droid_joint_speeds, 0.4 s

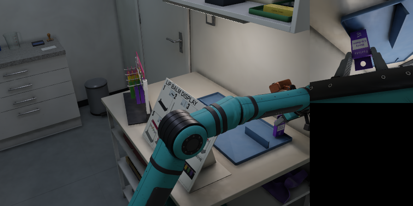R joints 10 25 73 36 82 -94, 919 -20 89, 12 57 -81, -98 20 0, 45. Base. Camera -73 -607 809, 46 74 -49, 82 -56 -8

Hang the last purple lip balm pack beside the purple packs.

[-0.12, -0.32, 0.22, -0.10, -0.25, 0.45, 0.60, 0.000, 0.000, 0.000]
